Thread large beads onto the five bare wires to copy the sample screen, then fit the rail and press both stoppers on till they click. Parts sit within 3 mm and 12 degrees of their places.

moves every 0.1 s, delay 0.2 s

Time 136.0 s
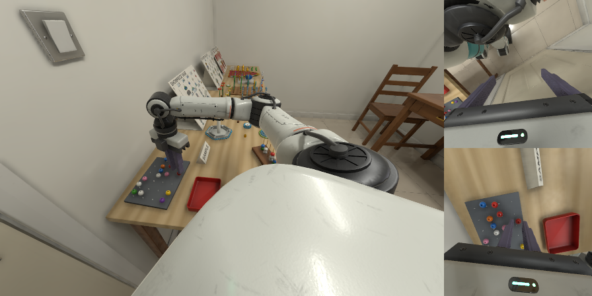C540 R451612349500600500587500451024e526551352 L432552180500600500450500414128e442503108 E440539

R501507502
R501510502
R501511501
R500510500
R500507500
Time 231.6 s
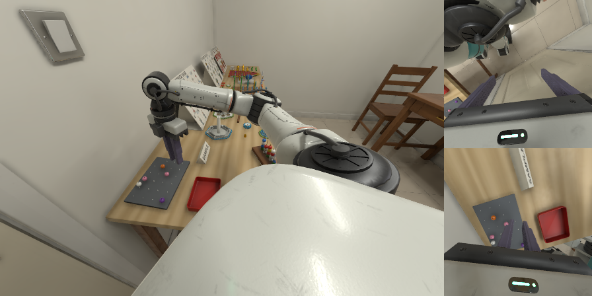C540 R450600349501600500580499441024e522550352 L432552180500600500450500414128e442503108 E440539

R457507484500515501500
R464507486500514501500
R472507490500510501500
R479508493501506501500
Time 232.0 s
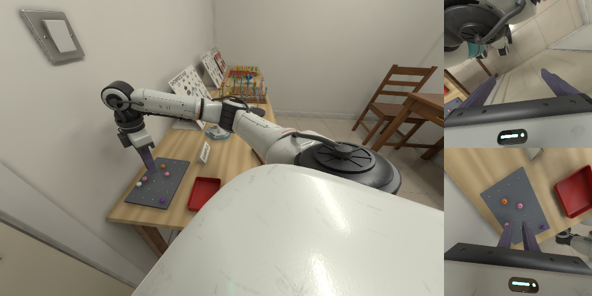C540 R429603341501600500565499424024e502553347 L432552180500600500450500414128e442503108 E440539

R484513494501503501500
R488517495
R493514497
R498507499
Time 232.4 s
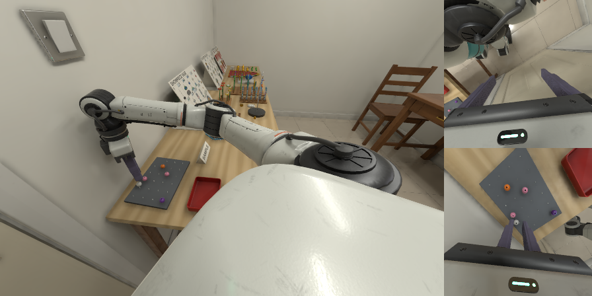C540 R419607337500600500556500417024e493554342 L432552180500600500450500414128e442503108 E440539

R500502500500500500500
hold
hold
R500500500
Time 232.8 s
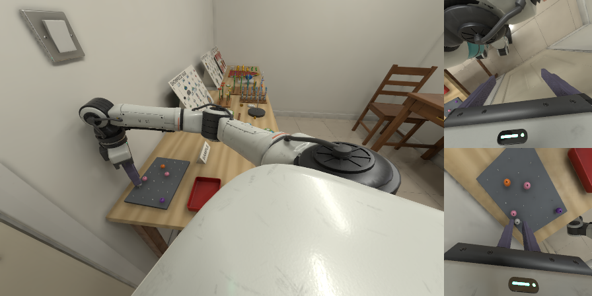C540 R417611336500600500556500417024e491556341 L432552180500600500450500414128e442503108 E440539

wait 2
R500504500
R499508501
R499511501
R499511500
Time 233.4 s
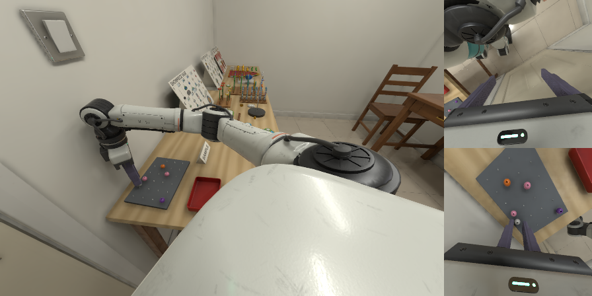C540 R417613336500600500556500417024e491556341 L432552180500600500450500414128e442503108 E440539

R500509500
R500507500
hold
hold
